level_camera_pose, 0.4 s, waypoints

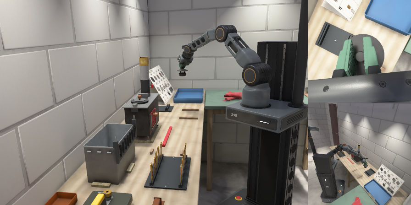R 197 258 2002, -26 72 65, 92 -1 38, 16. Base. Camera 594, -1 26 97, 100 4 0
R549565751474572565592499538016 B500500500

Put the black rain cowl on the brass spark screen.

R533543726467572561588499548006
